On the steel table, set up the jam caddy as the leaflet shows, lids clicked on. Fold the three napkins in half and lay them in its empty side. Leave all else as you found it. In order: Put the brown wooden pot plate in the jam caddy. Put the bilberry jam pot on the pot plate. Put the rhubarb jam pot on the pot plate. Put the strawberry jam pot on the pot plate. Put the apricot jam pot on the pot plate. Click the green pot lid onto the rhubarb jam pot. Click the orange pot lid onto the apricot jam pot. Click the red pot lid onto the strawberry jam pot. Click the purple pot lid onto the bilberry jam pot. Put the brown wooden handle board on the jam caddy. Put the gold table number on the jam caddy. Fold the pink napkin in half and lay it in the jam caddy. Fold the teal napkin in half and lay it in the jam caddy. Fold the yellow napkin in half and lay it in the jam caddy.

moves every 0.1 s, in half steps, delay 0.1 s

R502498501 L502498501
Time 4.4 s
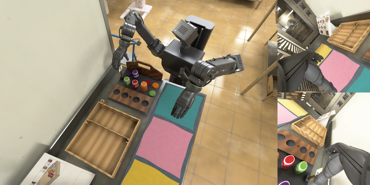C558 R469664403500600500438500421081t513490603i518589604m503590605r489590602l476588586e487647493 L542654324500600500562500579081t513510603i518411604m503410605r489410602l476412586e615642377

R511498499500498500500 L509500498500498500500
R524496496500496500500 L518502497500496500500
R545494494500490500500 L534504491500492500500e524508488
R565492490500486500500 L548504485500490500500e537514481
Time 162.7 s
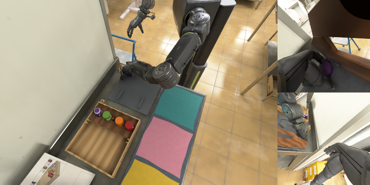C558 R490658466500600500410500457081t513490603i518589604m503590605r489590602l476588586e509556524 L475709420505600505568500427063t513498605i520422606m505422605r491466555l482467550e526627349

Lt501489500i500506500m500506500r500500498l500500498
Lt501489500l501500498
Lt501486499i499508500m500508499r500500498l501500498
Lt500487497i499509499m500509498r500500498l501500498
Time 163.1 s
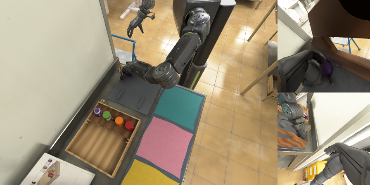C558 R490658466500600500410500457081t513490603i518589604m503590605r489590602l476588586e509556524 L475709420505600505568500427046t513487605i520429606m505429605r492466553l482467548e526627349

Lt500486496i500512498m500512498r500500498
Lt500486496i500512498m500512498r500500498l500500498
Lt501485497r500500498l500500498
Lt502483497r500500498
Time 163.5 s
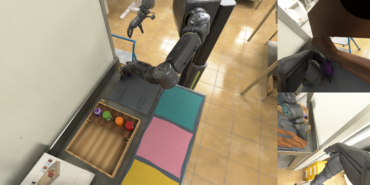C558 R490658466500600500410500457081t513490603i518589604m503590605r489590602l476588586e509556524 L475709420505600505568500427038t513484604i520434605m506434605r492466551l483467546e526627349

Li499508499r500499498l500499498
Lt502482496r500499498
hold
hold
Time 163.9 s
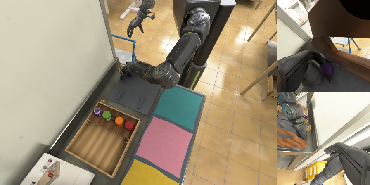C558 R490658466500600500410500457081t513490603i518589604m503590605r489590602l476588586e509556524 L475709420505600505568500427038t513485604i520434605m506434605r492466548l482466544e526627349

L510488493
L520478483
L529470465
L535466450
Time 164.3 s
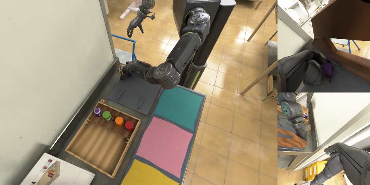C558 R490658467500600500410500457081t513490603i518589604m503590605r489590602l476588586e509556524 L477707418505600505568500427038t514485604i520434605m506434605r492465548l482466543e530625347

L533464435500496500500
L522462423500488500500
L503466418500478500500
L483466416500468500500
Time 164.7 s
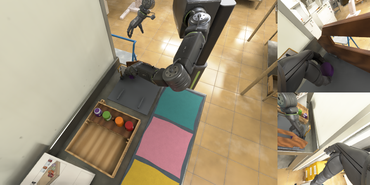C558 R490658466500600500410500457081t513490603i518589604m503590605r489590602l476588586e509556524 L481701407504600505571500429038t514485604i520434605m506434605r492465548l482466543e540619340

L469468414500462500500
L462468414500458500500
L462468416500458500500
L459468417500458500500
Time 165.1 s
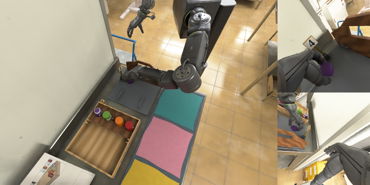C558 R490658466500600500410500457081t513490603i518589604m503590605r489590602l476588586e509556524 L476695392503600506585500447038t514485604i520434605m506434605r492465548l482466543e547616337

L456470423498458499500
L452474428498456499500
L447478437498456499500
L444482442499458502500e477494506
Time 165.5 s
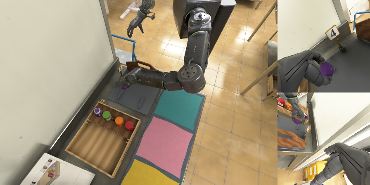C558 R490658466500600500410500457081t513490603i518589604m503590605r489590602l476588586e509556524 L469691380503600507594500467038t514485604i520434605m506434605r492465548l482466543e549615336

L440484447499458502500
L438484449499458502500
L440486449498458501500
L440486449498458501500
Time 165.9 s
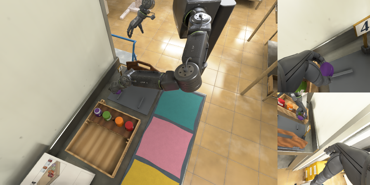C558 R490658466500600500410500457081t513490603i518589604m503590605r489590602l476588586e509556524 L457688369501600508600500494038t514485604i520434605m506434605r492465548l482466543e544615338

L440486449498458501500
L440484449500458500500
L440486447500458500500
L441488445499462502500
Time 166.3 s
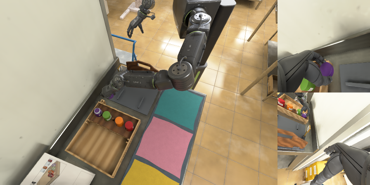C558 R490658466500600500410500457081t513490603i518589604m503590605r489590602l476588586e509556524 L447686360499600507598499519038t514485604i520434605m506434605r492465548l482466543e537616341

L441494437498474501500
L445498432498486501500
L451500432
L459500440
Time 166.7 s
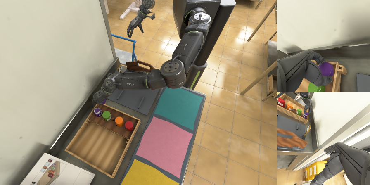C558 R490658466500600500410500457081t513490603i518589604m503590605r489590602l476588586e509556524 L436686348498600507594500533038t514485604i520434605m506434605r492465548l482466543e530617345

L470500454
L480500469e474504519
L490500483
hold
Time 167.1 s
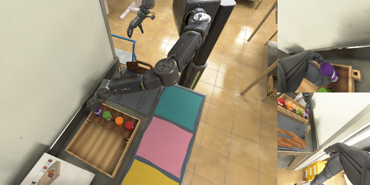C558 R490658466500600500410500457081t513490603i518589604m503590605r489590602l476588586e509556524 L431686340498600507594500533038t514485604i520434605m506434605r492465548l482466543e525618348

hold
hold
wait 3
L503496505
hold
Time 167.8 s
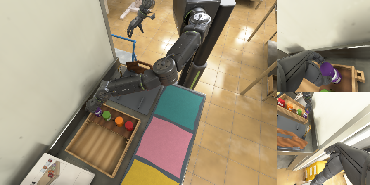C558 R490658466500600500410500457081t513490603i518589604m503590605r489590602l476588586e509556524 L430686340497600507594500533038t514485604i520434605m506434605r492465548l482466543e525618348

hold
hold
L503500503
L503502503
L504506501
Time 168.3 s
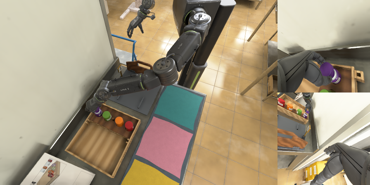C558 R490658466500600500410500457081t513490603i518589604m503590605r489590602l476588586e509556524 L431686340497600507594500533038t514485604i520434605m506434605r492465548l482466543e525618348

L504510501
L504512501
L503514503499500502500
L503514503
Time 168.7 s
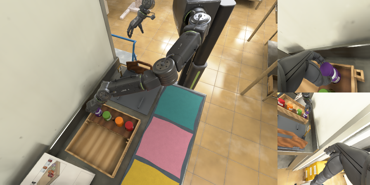C558 R490658466500600500410500457081t513490603i518589604m503590605r489590602l476588586e509556524 L431688340497600506594500533038t514485604i520434605m506434605r492465548l482466543e525619349

L503514503498500501500
L503514503
L503514503
L503512503
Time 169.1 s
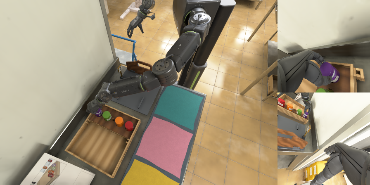C558 R490658466500600500410500457081t513490603i518589604m503590605r489590602l476588586e509556524 L431691340497600506594501533038t514485604i520434605m506434605r492465548l482466543e525621349

L504510501t502483497m499510498r500499499l500499499
L504508501
L503506503
hold
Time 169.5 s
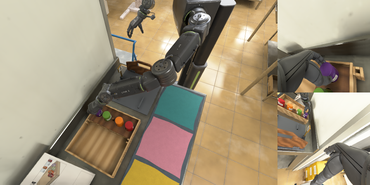C558 R490658466500600500410500457081t513490603i518589604m503590605r489590602l476588586e509556524 L431693339497600506594501533038t514485604i520434605m505435605r492465547l482465543e524622350

hold
hold
L503500503t501478495i499511499m500511497
L503502503t502465487i499518496m500518494l500500501
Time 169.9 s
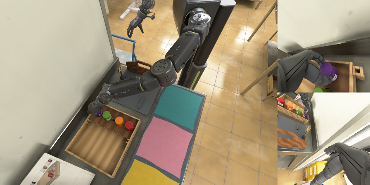C558 R490658466500600500410500457081t513490603i518589604m503590605r489590602l476588586e509556524 L431694340497600505594501534038t514485605i520434605m505435605r492465547l482465543e524622350

L503504503t503460482i498522495m500521492
L503506503t504458481i498524494m499523491
L503506503t504462484i498522494m499522492r499499500
L503508503t504461483i498523494l500500499
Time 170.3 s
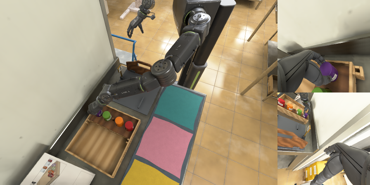C558 R490658466500600500410500457081t513490603i518589604m503590605r489590602l476588586e509556524 L431694340496600506594502533036t514483604i520434605m504435605r492464547l481465543e524622350

L501510502t504459481i498524494m500523492
L501514502
L503516503
L503518503
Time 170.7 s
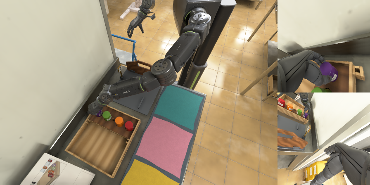C558 R490658467500600500410500457081t513490603i518589604m503590605r489590602l476588586e509556524 L431695340496600506594502534035t514483604i521435605m504436604r491464547l481465542e524623350

L503520503
L501522502
hold
L503520503
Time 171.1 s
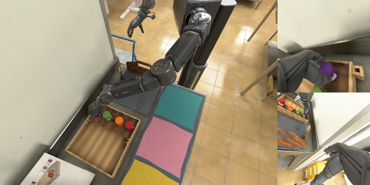C558 R491658467500600500410500457081t513490603i518589604m503590605r489590602l476588586e509556524 L431695340496600506594502534035t513483604i521435605m503436604r491464547l481465542e523623351

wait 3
L503518503
L503516503
L503512503
L503506503
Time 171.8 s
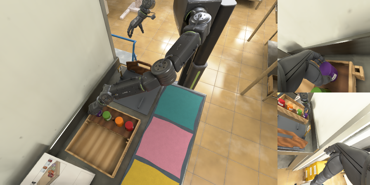C558 R490658467500600500410500457081t513490603i518589604m503590605r489590602l476588586e509556524 L431695340496600506594502534035t513483604i521434605m503436604r491464547l481465542e523623351

L503502503
L503498503
L503494503
L503490503
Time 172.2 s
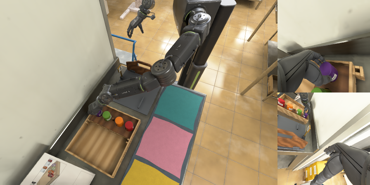C558 R490658466500600500410500457081t513490603i518589604m503590605r489590602l476588586e509556524 L431695340496600506594502534035t513483604i521435605m503436605r491464547l481465542e524623350

L503486503
L503484503t503466487i497521495m501519494
L503486503t502471490i497518496m501516495
L503490503
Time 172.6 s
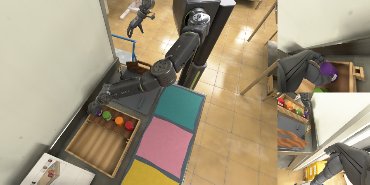C558 R490658466500600500410500457081t513490603i518589604m503590605r489590602l476588586e510556525 L431693340497600506594501533036t513483604i520434605m504436605r491464547l481465542e524622350

L503492503i498518496m501517495
hold
hold
hold
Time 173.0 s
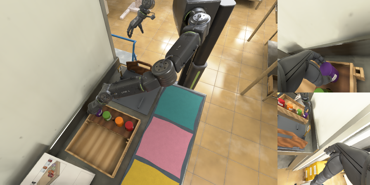C558 R490658466500600500410500457081t513490603i518589604m503590605r489590602l476588586e510556525 L431693340497600506594501533036t513484604i520434605m504436605r491464547l481465542e525621349

L503498503t502475493i498515497m500515496
L503500503t502479494i499513497m500513496
L503504503t501481495i499512498m500512497
L503506505t501483496i499511498m501510497
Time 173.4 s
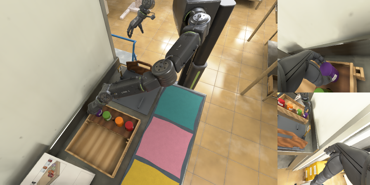C558 R490658466500600500410500457081t513490603i518589604m503590605r489590602l476588586e510556524 L431693339497600505594501534037t513484604i521435605m504436605r491464547l481465542e524622349

L503508505t501484497i499509499
L503506503t501485497m501509498
L503504503i499508499m500508498
Lt502483497
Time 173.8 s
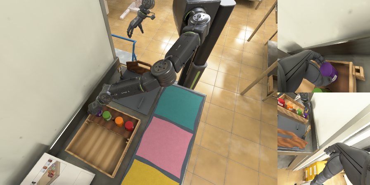C558 R490658466500600500410500457081t513490603i518589604m503590605r489590602l476588586e510556524 L431694339497600505594501534037t513485604i521435605m505436605r491464547l481465542e524622350

Lt502482497i499509499m500509498
L503500503t502480496m500510498
Li498510498
hold
Lm500510497
hold
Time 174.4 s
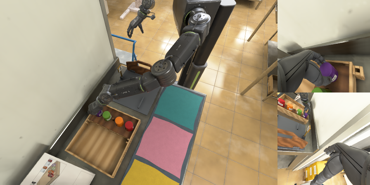C558 R490658466500600500410500457081t513490603i518589604m503590605r489590602l476588586e509556524 L431695339497600505594501533037t513485604i520435605m504436605r491464547l481465542e524623350

Lt501490499i500505500m500505499
Lt500499500i501500500m500500501
Lt500501500i500499500m500499500
Lt500501500i500498500m500498500
Lt500502500i499498500m500498500
Lt500502500i500497500m500497500
Lt500507500i500494500m501493500r500502502l500501503
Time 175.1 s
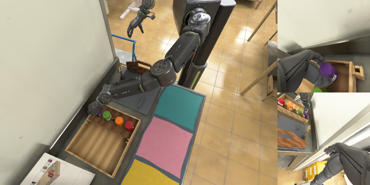C558 R490658466500600500410500457081t513490603i518589604m503590605r489590602l476588586e509556524 L431695340497600506594501533042t512488605i520433606m504433605r491464547l481465542e524623350

L503496503t500506500i500496500m501494500r500501502
Lt500504500m501497500r500502506l501502505
L503494503t500502500i499498500m501498500r500500504l501501502
L503490503r500500502
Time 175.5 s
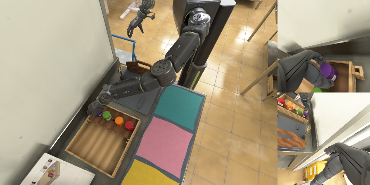C558 R490658466500600500410500457081t513490603i518589604m503590605r489590602l476588586e510556524 L431695340497600506594501533053t512493605i520428606m505427605r491466551l481467546e524623350

L503480503t500501500m500499500r500500502l501500501
L509458505
L514438508e518464480
L524422511r500500502l500500501
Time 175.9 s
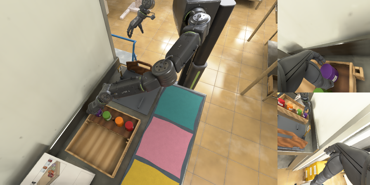C558 R490658466500600500410500457081t513490603i518589604m503590605r489590602l476588586e510556524 L431691340497600505594501534055t512494605i520427606m505426605r491466553l482467548e526619348

L534418518500504500500i500499500l500500502
L542432527500516500500i500501500
L547450532500530500500t500499500m500501500
L552468538498538499500t500496500m500503500
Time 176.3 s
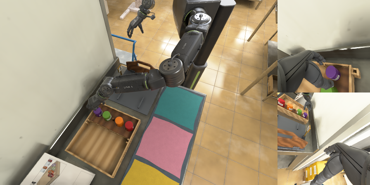C558 R490658466500600500410500457081t513490603i518589604m503590605r489590602l476588586e510556525 L437678343496600505596502529055t512494605i520427606m505427605r491466555l482467550e534614342

L557478541498542499500t500499500m500501500
L558484544498542499500t500496500i500502500m500503500
L560484544498544499500t500501500i500501500m501500500
L562486545498544499500m501500500
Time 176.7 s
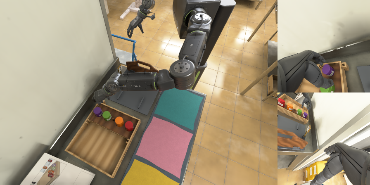C558 R490658466500600500410500457081t513490603i518589604m503590605r489590602l476588586e510556525 L446675349498600504600502506050t512492605i520428606m505429605r491466555l482467550e543612338

L562486545500544500500t500501500i500499500m500500499
L562486545500544500500i500501500m499500500
L560486544498544499500t500499500m499501500
L561486547498544499500t500496500i500502500m500502500
